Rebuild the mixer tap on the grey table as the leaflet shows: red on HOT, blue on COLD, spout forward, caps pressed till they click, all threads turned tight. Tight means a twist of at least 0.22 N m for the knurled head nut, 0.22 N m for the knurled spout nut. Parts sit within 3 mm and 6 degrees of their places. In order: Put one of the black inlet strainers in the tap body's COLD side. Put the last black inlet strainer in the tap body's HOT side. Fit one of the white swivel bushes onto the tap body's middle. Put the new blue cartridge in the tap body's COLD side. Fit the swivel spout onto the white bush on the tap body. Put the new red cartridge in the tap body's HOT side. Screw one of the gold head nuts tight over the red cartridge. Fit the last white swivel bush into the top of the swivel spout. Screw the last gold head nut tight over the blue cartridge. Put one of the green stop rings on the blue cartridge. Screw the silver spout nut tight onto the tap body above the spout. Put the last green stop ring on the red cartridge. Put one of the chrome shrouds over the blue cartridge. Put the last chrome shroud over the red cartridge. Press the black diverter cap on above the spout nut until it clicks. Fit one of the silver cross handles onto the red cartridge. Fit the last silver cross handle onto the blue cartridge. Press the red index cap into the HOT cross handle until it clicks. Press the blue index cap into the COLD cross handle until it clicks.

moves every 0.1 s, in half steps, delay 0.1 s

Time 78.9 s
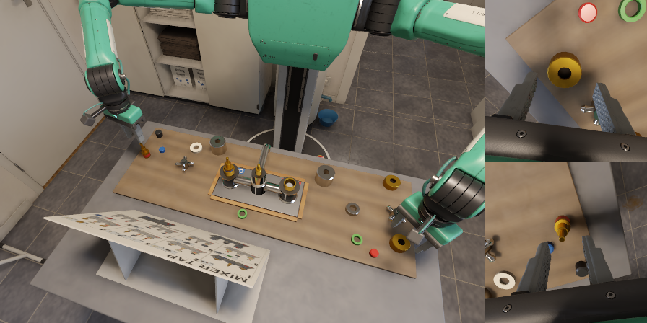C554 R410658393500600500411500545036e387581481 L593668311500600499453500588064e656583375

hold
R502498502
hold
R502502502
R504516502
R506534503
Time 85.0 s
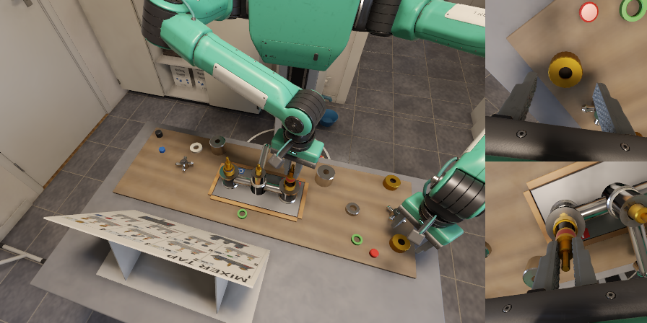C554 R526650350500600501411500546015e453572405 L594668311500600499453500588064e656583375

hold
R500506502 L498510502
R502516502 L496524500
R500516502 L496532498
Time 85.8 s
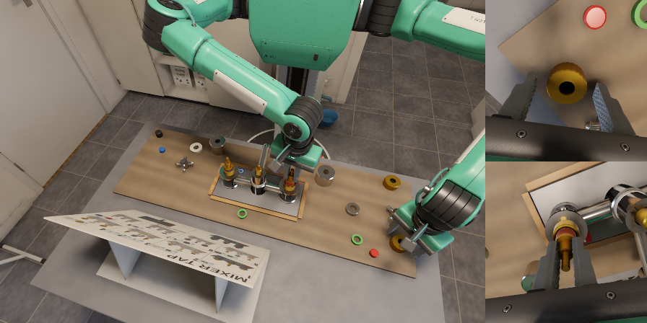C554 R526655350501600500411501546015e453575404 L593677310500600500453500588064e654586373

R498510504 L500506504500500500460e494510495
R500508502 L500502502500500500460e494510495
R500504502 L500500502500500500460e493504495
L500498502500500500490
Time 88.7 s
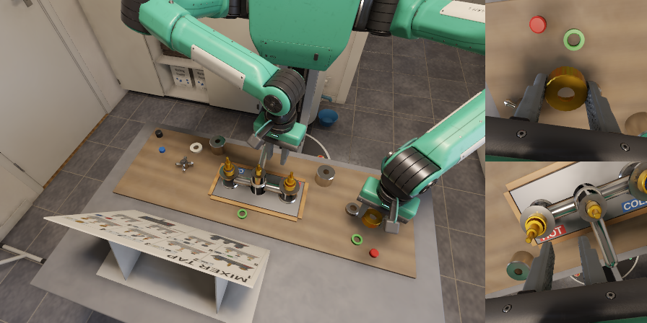C554 R511643359501600500413501549028e438566414 L569661324500600500409500541043e644574370

R417516557502506500534e428496548 L424454546500404498500e445462488
R419520557502506500500 L422454546500406500500e445460492
R419522555500506500500 L420456547500404500500e438458493
R417526555500506502500 L420458547500404500500e434458495
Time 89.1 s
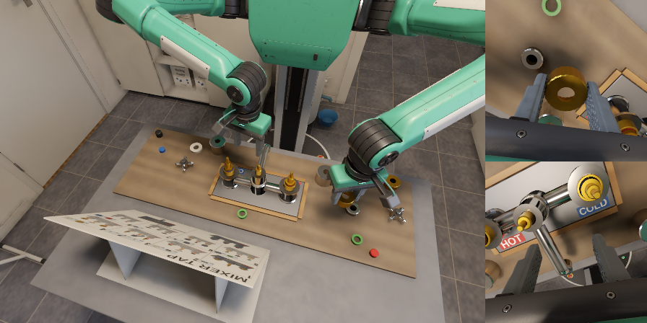C554 R493647371501600500415501553062e421566426 L552651334500600500405500469043e632565369

R417528557500506502500 L420458547500408500500e432458498
R419530555500506500500 L422460546500414500500e431458502
R421532554502506500500 L429466542500428500500e433466503
R421534554502506500500 L437472537502450500500e441474503
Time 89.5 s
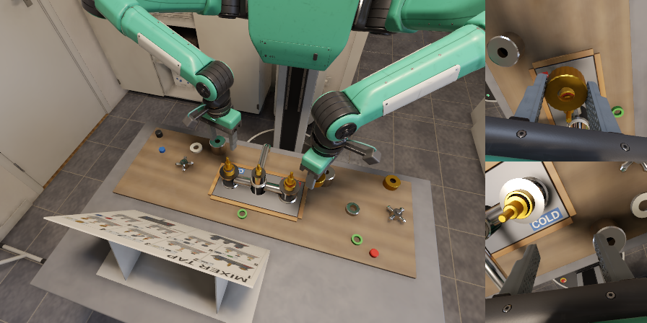C554 R475654383501600500418501557062e407569440 L534643343500600500443500418043e618555370

R425538554500506500500 L448482530502472502500
R428538552500504502500 L459492526500488502500
R437538545502504502500 L474500519500496500500
R445538538 L491506509
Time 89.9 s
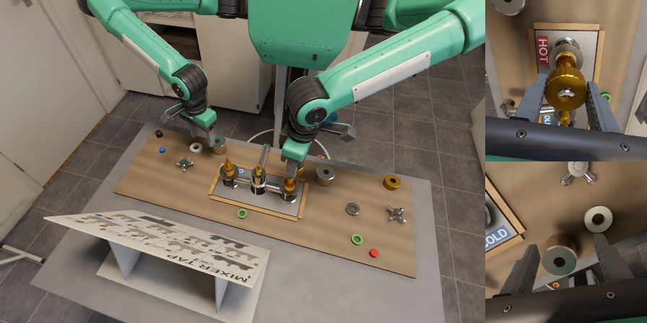C554 R459663394501600500420500560062e396575455 L525641349500600500454500411043e609552370

R458536530 L500508502
R473532521e488512521
R487526513 L504500502
R495518506
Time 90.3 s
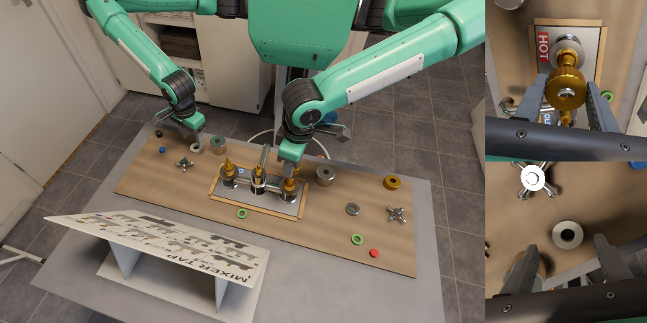C554 R452670399501600500420500560062e392579461 L524643349500600500454500411043e609552370

R502510502
hold
hold
R502498502
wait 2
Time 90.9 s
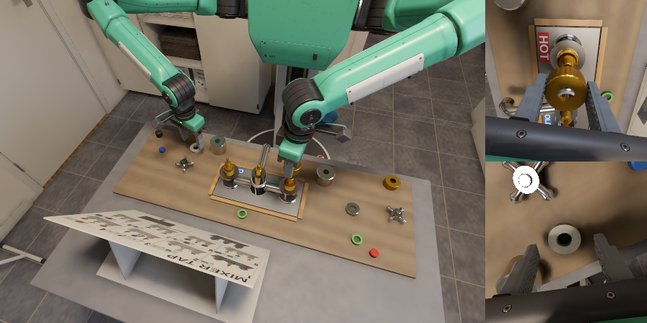C554 R452672399500600500420500560062e392580461 L524643349500600500454500411043e609552370

R502498500
R504498500 L506498501
R506498501 L506500501
R504498500
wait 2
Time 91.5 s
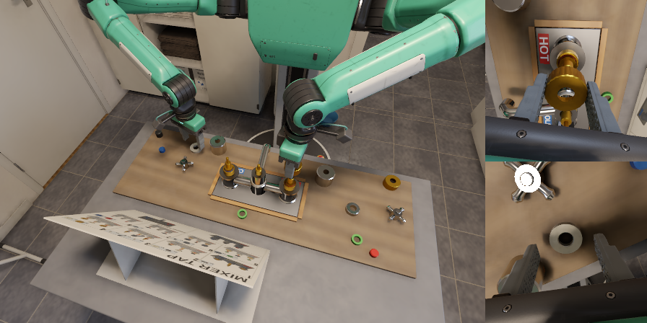C554 R452672399500600500420500560062e393580460 L525643349500600500454500411043e609553370

L504512500498500500500
L504528498
L504534498
L502532498
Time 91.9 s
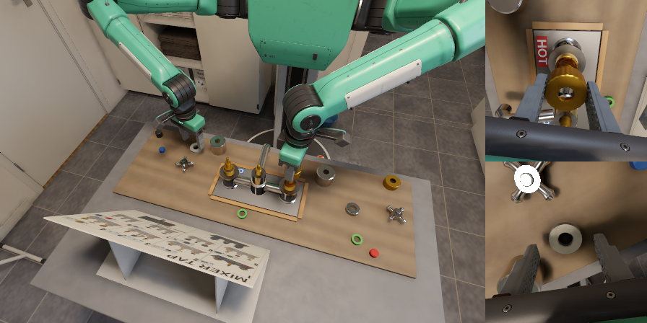C554 R452672399500600500420500560062e393580460 L525648348500600500454500411043e608555369

L502532502
L502528502
L504524502
L504520502
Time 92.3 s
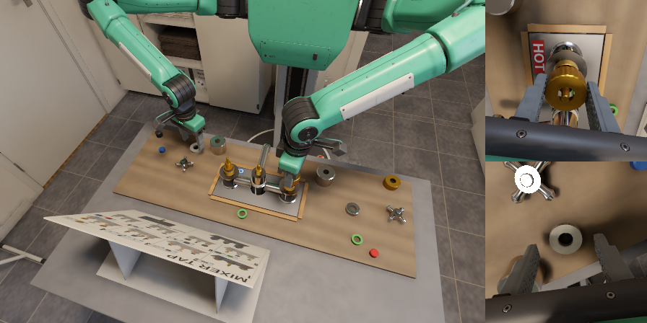C554 R452672399500600500420500560062e393580460 L525655348500600500454500411043e607558367

L502514502
L502510500
L502510500
L502510502
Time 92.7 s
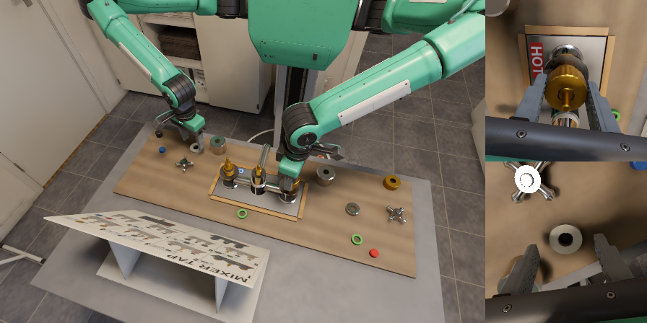C554 R452672399500600500420500560062e393580460 L525658348500600500454500411043e606560366

L502508502
L502506502
L504506502
L504504500
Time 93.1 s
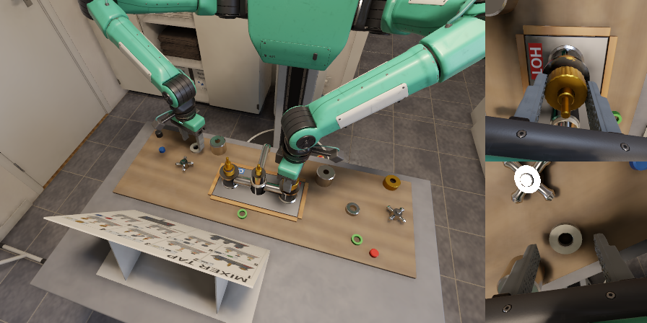C554 R452672399500600500420500560062e393580460 L525660349500600500454500411043e606561366

L504500500
hold
L504500500
hold
L504500500500506500500
L504500500500544500500
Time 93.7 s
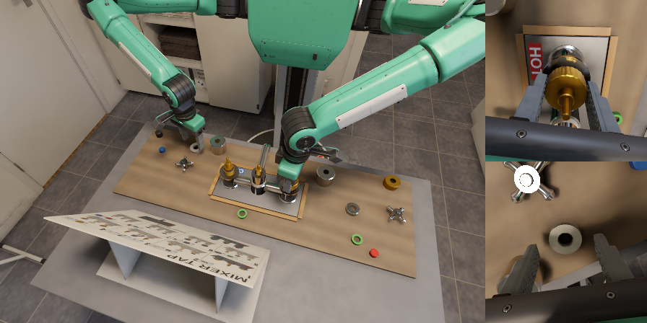C554 R452672399500600500420500560062e393580460 L525660349500600500454500411043e606561366

L504500500500584500500
L504500500500600500500
L504500500500602502500e511526491
L504500500500602502500
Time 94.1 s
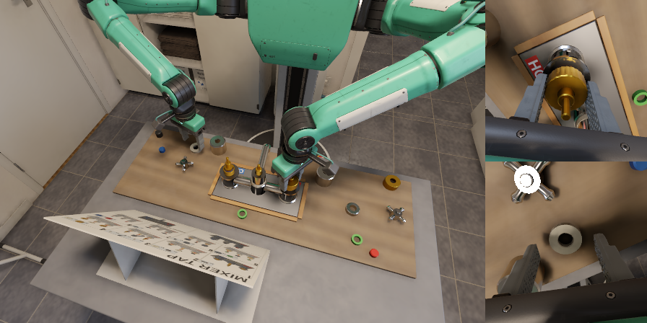C554 R452672399500600500420500560062e393580460 L525660349500600500411500455043e609566364

L504500500500602500500
L504500500500602502500
L504500500500604502500e505520494
L504500500500604502500
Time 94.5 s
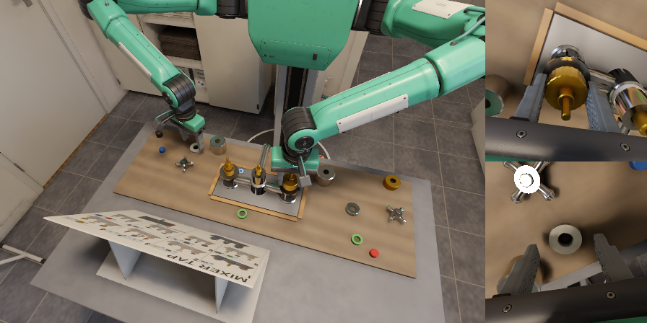C554 R452672399500600500420500560062e393580460 L525660349500600500405500532043e610570363

L504500500500602502500
L504500500500602502500
L504500500502602500500
L504500500502602500500e504516496
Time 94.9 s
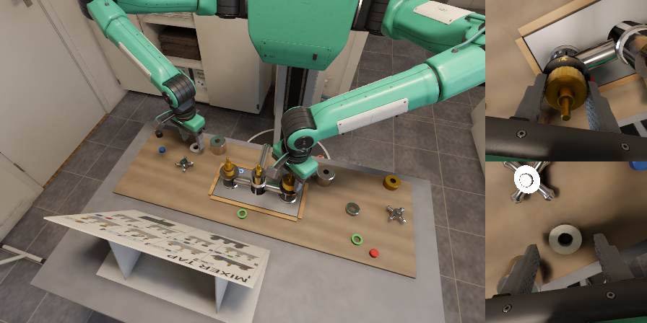C554 R452672399500600500420500560062e393580460 L525661349500600499456501590043e612575362

L504500500502602502500
L506500501502604502500
L506500501502604500500
L506500501500602500500e500516496
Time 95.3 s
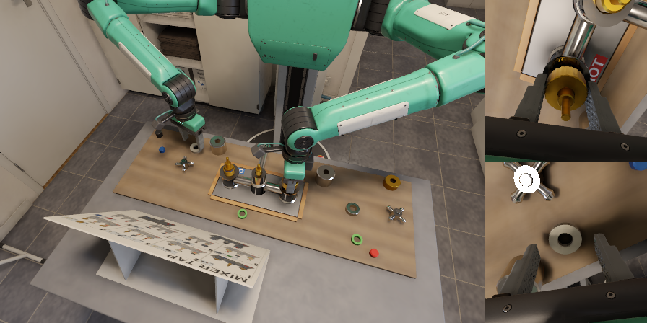C554 R452672399500600500420500560062e393580460 L525661349500600499533501594043e614578361

L506500501500602500500
L506500501500602500500
L506500501500602500500e500512498
L506500501500602500500
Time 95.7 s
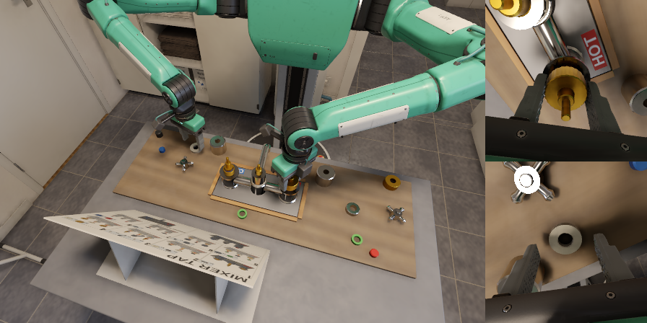C554 R452672399501600500420500560062e393580460 L525661349500600499590501543043e615580361

L506500501500602500500
L506500501500602500500
L506500501500602500500e498512498
L506500501500604500500
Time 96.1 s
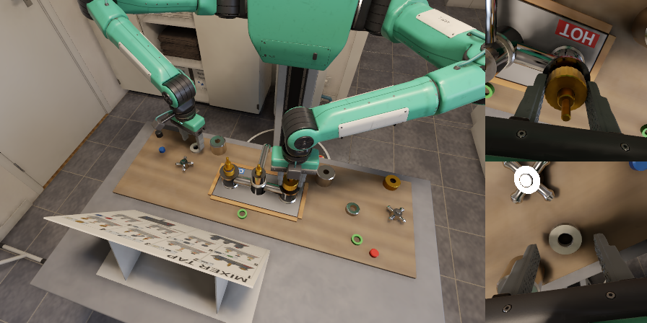C554 R452672399500600500420500560062e393580460 L525661349500600499594500467043e615583360

L506500501500596500500
L506500501500560500500
hold
hold
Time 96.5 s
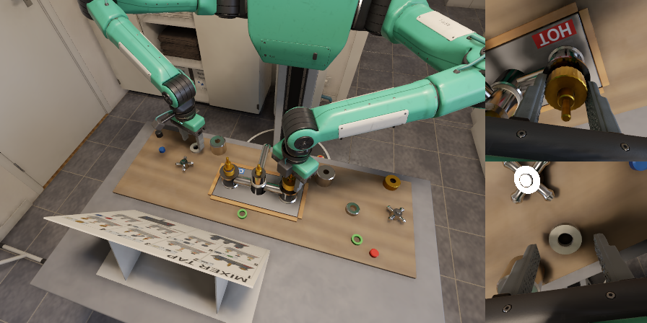C554 R452672399500600500420500560062e393580460 L525661349500600499562500421043e616585360

hold
L504498502500500500500
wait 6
L502498502
L502498502500500500513
hold
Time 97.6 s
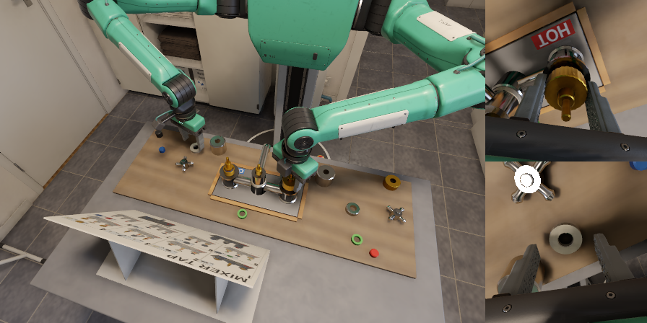C554 R452672399500600500420500560062e393580460 L525661349500600499561500421043e616585360

hold
hold
L502498500500488500500
L504498500500448500500
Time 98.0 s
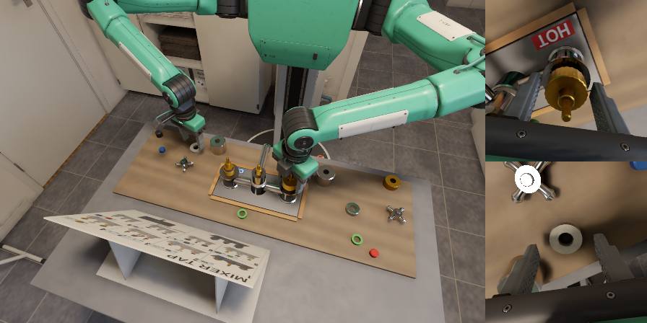C554 R452672399500600500420500560062e393580460 L525661349500600500564500423056e616585360

L506498501500408500500
L504498500500390500500e496490502
L502498500500388500500
L500496502500390500500
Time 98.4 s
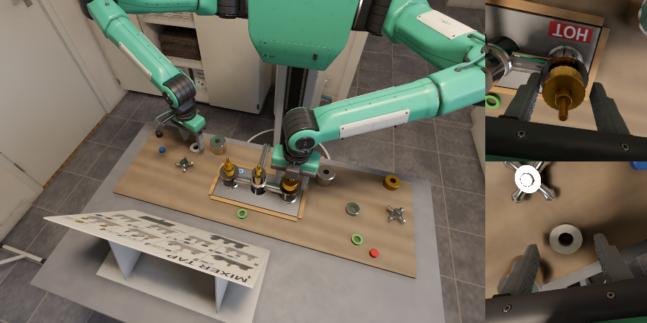C554 R452672399500600500420500560062e393580460 L525661348500600500600500501056e615583360

L502496502500390500500
L502498502500390500500e492486501
L502498502500388500500
L502498502500388500500
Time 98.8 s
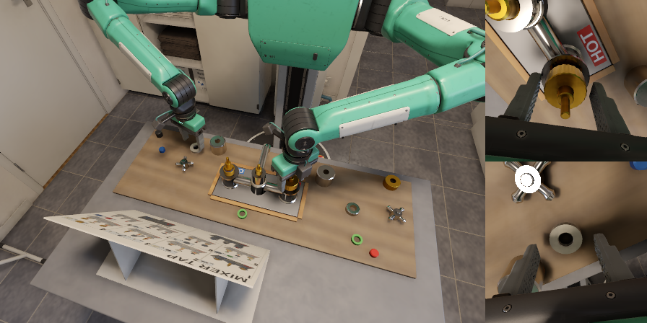C554 R452672399500600500420500560062e393580460 L525660349500600500573500569056e614580361

L502498500500390500500
L502498500500390500500
L502498502500390500500e492482503
L502498502500390500500
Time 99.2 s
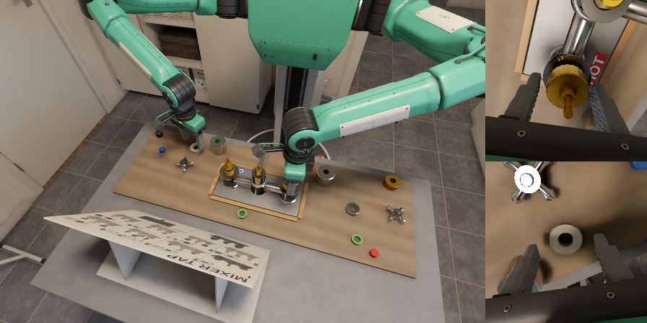C554 R452672399500600500420500560062e393580460 L525661348500600500496500600056e614577361

L502496502500388500500
L502498502500388500500
L502498502500390498500
L502500502500390498500e486482502
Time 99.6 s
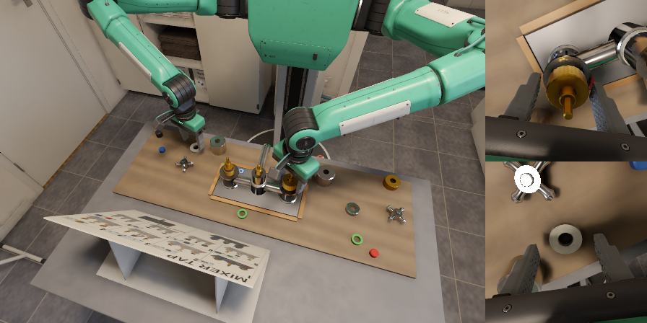C554 R452672399500600500420500560062e393580460 L525660349500600500422500562056e613574362

L502498502498388500500
L502498502498390500500
L502498500500388500500
L502498500500388500500e487482505
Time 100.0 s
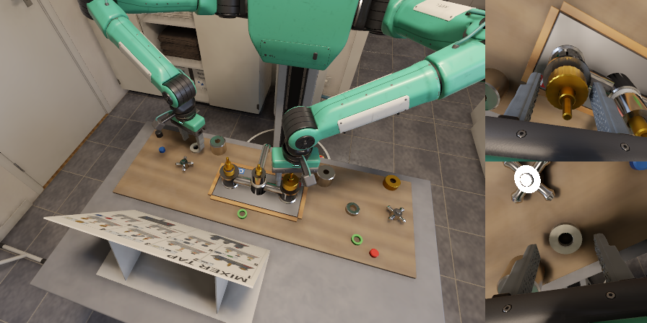C554 R452672399500600500420500560062e393580460 L525660349500600500402500481056e611570363

L502498502500400500460
L502498502500442500460
L502498500500482500460
L504498500500498500490
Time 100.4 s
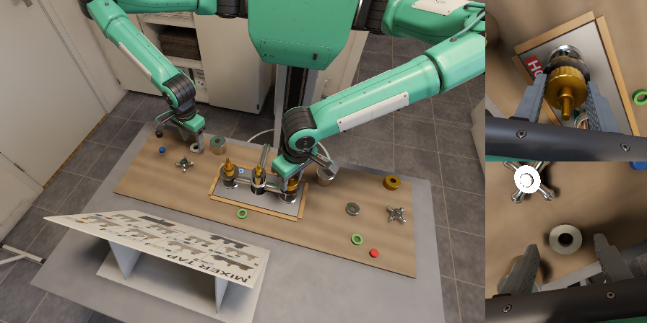C554 R452672399500600500420500560062e393580460 L525660349500600499421499438043e609567364

L504498500500512500490
L504498500500554500490
L504498500500594500500e505518494
L504498500500610500500
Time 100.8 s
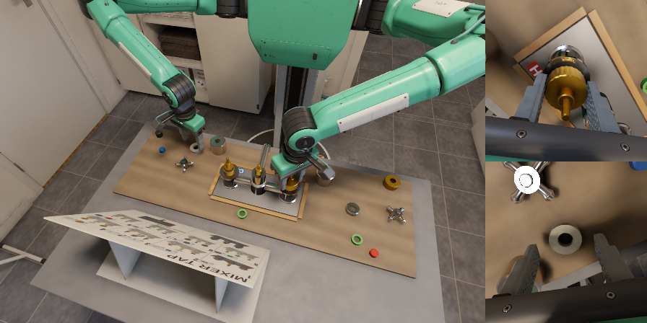C554 R452672399500600500420500560062e393580460 L525660349500600500404500473043e610569363

L504498500500614500500
L504498500500614500500
L504498500500614500500e502518496
L504498500500614500500
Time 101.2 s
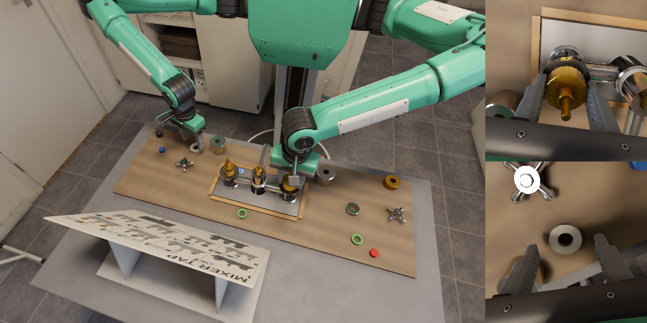C554 R452672399500600500420500560062e393580460 L525661349500600500417500556043e612573362

L504498500500614500500
L506498501500614500500
L506498501500614500500e504516496
L506498501500614500500
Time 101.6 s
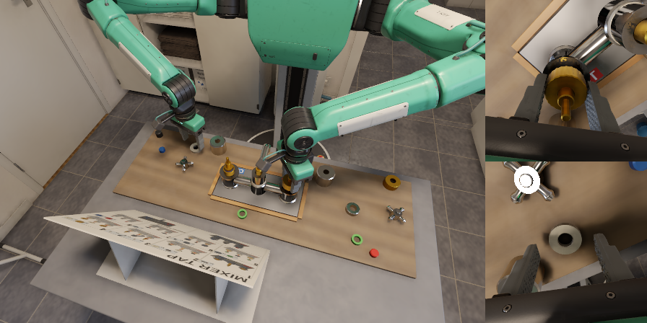C554 R452672399500600500420500560062e393580460 L525661349500600499489501599043e613577361

L506498501502614500500
L506498499502614500500e502518496
L506498499502614500500
L506498499500612500500e502512498
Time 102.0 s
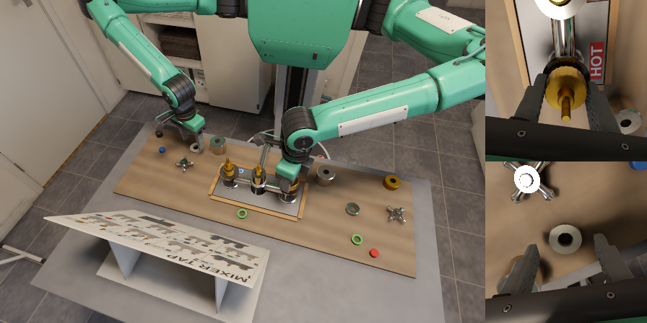C554 R452672399501600500420500560062e393579460 L525661349500600499569500572043e614581360

L506498499500614500500
L506498499500614500500
L506498499500614500500e500512498
L504498498500614500500
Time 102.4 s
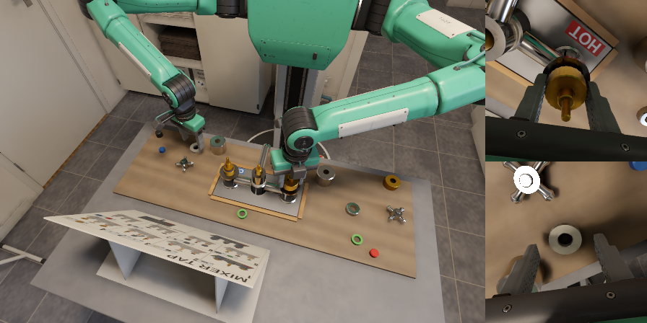C554 R452672399500600500420500560062e393580460 L525661349500600500600500493043e615583360

L504498498500612500500
L504498498500612500500e500512498
L504498498500604500500
L504498498500562500500
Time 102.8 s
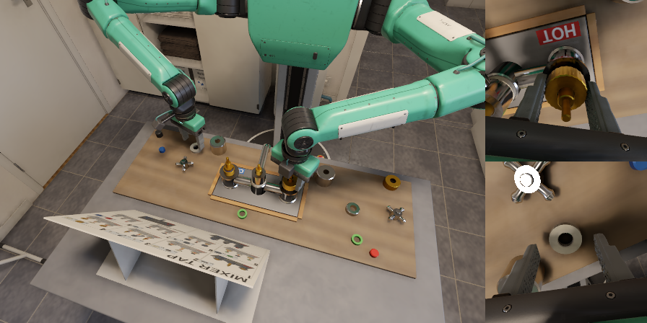C554 R452672399500600500420500560062e393579460 L525661349500600499562500421043e616585360

hold
hold
L502498500500500500500
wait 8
L502498502500500500513
